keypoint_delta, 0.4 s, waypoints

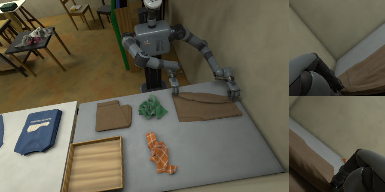R 179 953 653, 4 85 -52, 7 -52 -85, 0, tips 17 35 124, 24 50 125, 6 51 124, -13 48 121. L 604 953 576, 10 85 -51, -13 52 84, 1, tips 16 -34 124, 24 -52 125, 6 -52 126, -13 -48 121. Base. Camera 999, -9 82 56, 99 10 0

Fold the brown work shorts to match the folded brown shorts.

R500504505499500498499500498t505537482i498479489m500489494r500500500 L501503503499497494498502501t506461480i498524488m500513493r500500500 B500500500
